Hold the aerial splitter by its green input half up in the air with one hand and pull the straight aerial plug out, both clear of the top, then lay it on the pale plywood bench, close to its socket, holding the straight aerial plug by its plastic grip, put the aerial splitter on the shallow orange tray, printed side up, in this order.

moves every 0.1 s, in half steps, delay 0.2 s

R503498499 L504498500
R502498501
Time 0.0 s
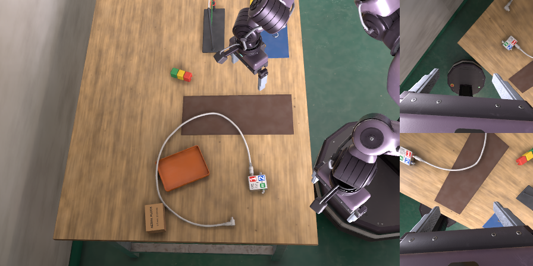C565 R510764418500600500441500581110e561681473 L556755320500600500441500581110e632679309

R503498503 L503500499
R502498507497502501500
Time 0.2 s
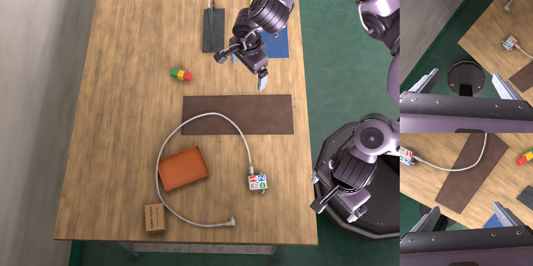C565 R510764418500600500441500581110e561681473 L556755320500600500441500581110e632679309

R500498511494504500500
R498496516492504499500 L504498501
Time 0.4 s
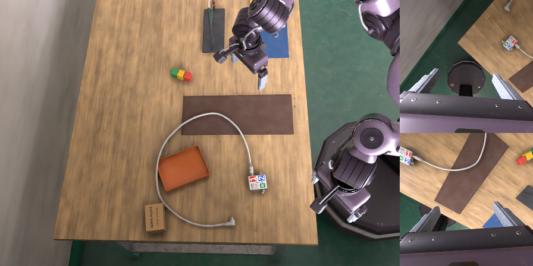C565 R510764418500600500441500581110e561681473 L556755320500600500441500581110e632679310

R497496518490504498500
R496498520488504497500e506514524
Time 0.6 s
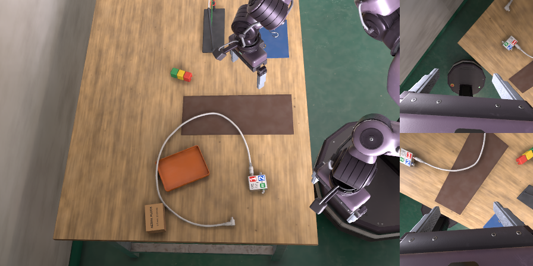C565 R509764419500600497443503582110e561683475 L556755320500600500441500581110e632679310

R496500522486504497500e509518527
R498504523484506496500e507526533
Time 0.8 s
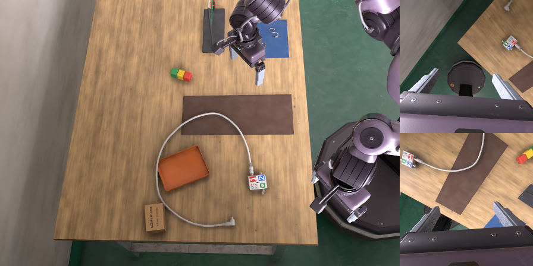C565 R509764422501600493444507583110e562685478 L556755320500600500441500581110e632679310

R499508523483506495500e505534536
R501510520479504494500e505538536
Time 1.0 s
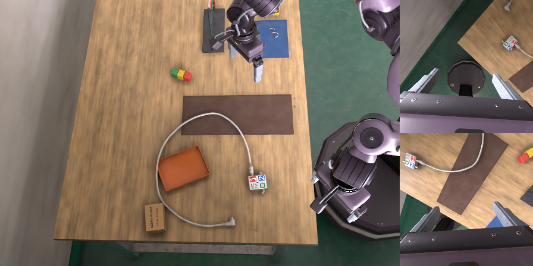C565 R508764424502599487445512583110e563687482 L556755320500600500441500581110e632679310

R503514514477502493500e503544536
R503518508477500493500e501552537
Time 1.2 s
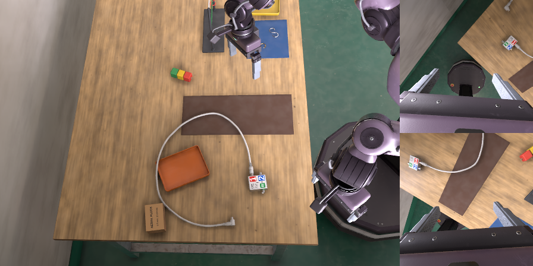C565 R507766427504598480448519583110e565690486 L556755320500600500441500581110e632678309

R506522500475498492500e496558533
R508528490473496492500e493564529
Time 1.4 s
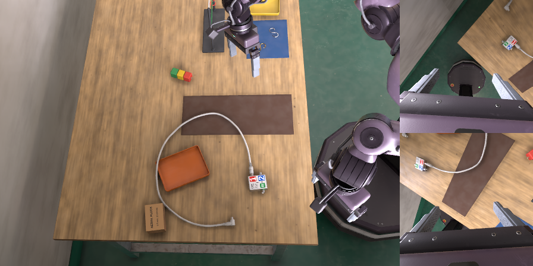C565 R508767428507595471449528581110e566695491 L556755320500600500441500581110e632679309

R511530478471492493500e489568523
R514530469471490493500e486572518
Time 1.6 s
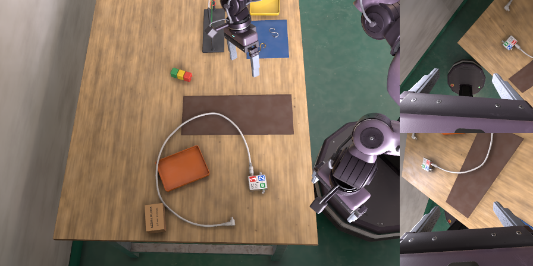C565 R508770428510592461449538577110e566702495 L556755320500600500441500581110e632679309

R517532457471488491500e477574508
R519532445473484492500e468578498
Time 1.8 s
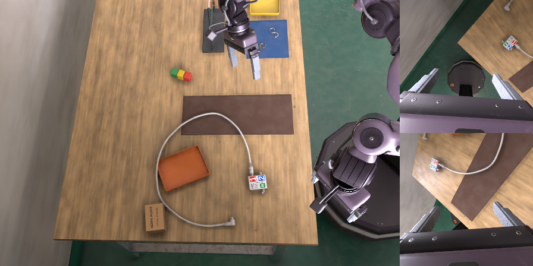C565 R509774425514586451447548570110e565709498 L556755320500600500441500581110e632678309

R522530433474482494500e464578488
R524528423476480495500e458572477
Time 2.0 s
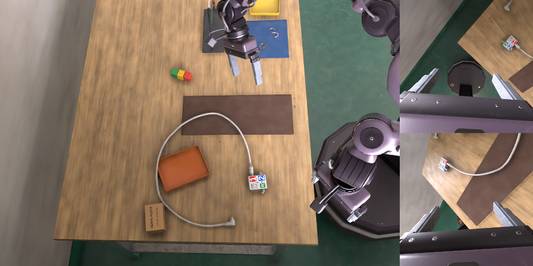C565 R510778420519580443446557562110e563717499 L556755320500600500441500581110e632679309

R527524414479478494500
R531522409483476495500e448558456
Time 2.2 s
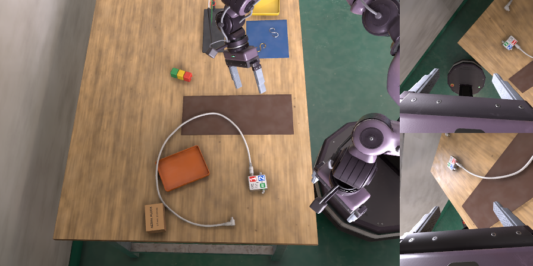C565 R512781412525574437443564552110e560725498 L556755320500600500441500581110e632679309

R534518408486472499500e448546445
R537512405488470502500e443532437
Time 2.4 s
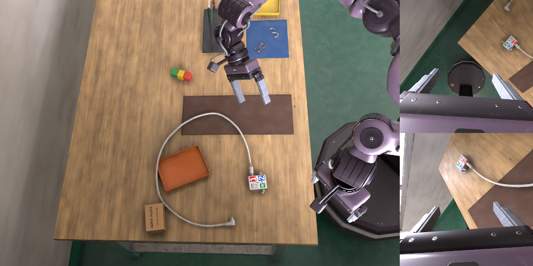C565 R515784402533568435441569542110e554732495 L556755320500600500441500581110e632679309

R540510408491470505500e448520435
R541506413495468507500e448506426
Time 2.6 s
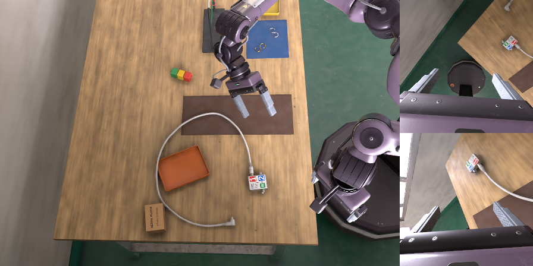C565 R518786392540565435437571531110e549737489 L556755320500600500441500581110e632679309

R540504419500468511500e452496421
R537504427503470514500e455480422
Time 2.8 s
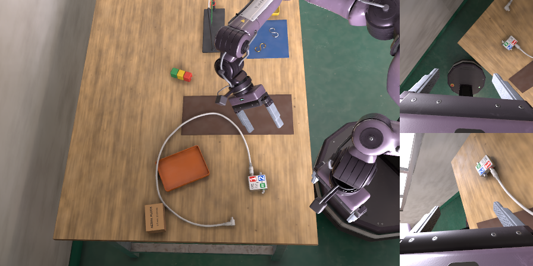C565 R522787382547564439432570521110e543740482 L556755320500600500441500581110e632679309

R531504437509472516500e463470419
R523502447512472520500e466462416
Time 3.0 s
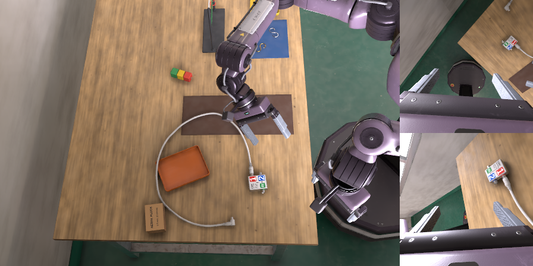C565 R526788373551566445427567513110e537739474 L556755320500600500441500581110e632679309

R517504457513474522500e475452421
R507502466513478527500e485444428
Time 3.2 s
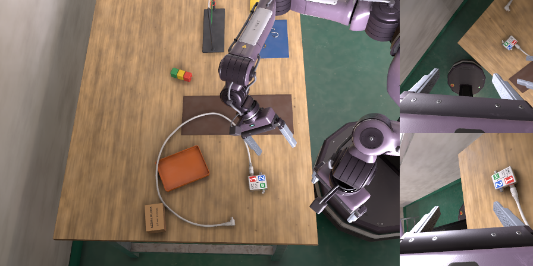C565 R529788366552571453422562507110e533736466 L556755320500600500441500581110e632679309

R497500475517480528500e489442429
R489498485517482528500e497442432
